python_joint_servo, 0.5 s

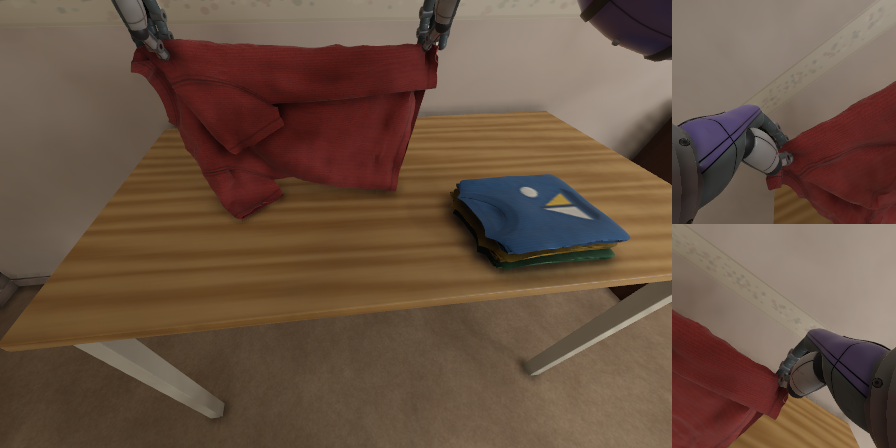R joints 138 48 -77 92 -123 67 -132, 694 -209 284, 40 2 -92, 92 1 40, 0, tips 15 49 121, 21 57 126, 3 54 124, -13 50 122. L joints -16 135 65 93 67 -52 60, 692 204 284, 40 0 -92, -92 0 -40, 0, tips 17 -44 122, 23 -60 126, 5 -58 126, -13 -52 122. Torso joints 273. Base. Head -6 45. Camera 206 -8 377, 70 -7 -71, -11 -99 0
right.servo_j([2.402, 0.834, -1.350, 1.605, -2.147, 1.164, -2.312])
right.gripper.move(0.000)
right.move_thumb(0.015, 0.049, 0.121)
right.move_index(0.021, 0.057, 0.126)
right.move_middle(0.003, 0.054, 0.124)
right.move_ring(-0.013, 0.050, 0.122)
left.servo_j([-0.288, 2.357, 1.141, 1.623, 1.164, -0.906, 1.048])
left.gripper.move(0.000)
left.move_thumb(0.017, -0.044, 0.122)
left.move_index(0.023, -0.060, 0.126)
left.move_middle(0.005, -0.058, 0.126)
left.move_ring(-0.013, -0.052, 0.122)
torso.move(0.273)
base.move(0.000, 0.000, 0.000)
head.move(-0.106, 0.785)

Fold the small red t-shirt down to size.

right.servo_j([2.310, 0.826, -1.365, 1.566, -2.246, 1.024, -2.276])
right.move_thumb(0.021, 0.078, 0.101)
right.move_index(0.020, 0.031, 0.113)
right.move_middle(0.004, 0.045, 0.120)
left.servo_j([-0.381, 2.378, 1.114, 1.589, 0.999, -0.806, 1.167])
left.move_thumb(0.021, -0.077, 0.102)
left.move_index(0.019, -0.033, 0.113)
left.move_middle(0.005, -0.044, 0.119)
left.move_ring(-0.013, -0.051, 0.122)
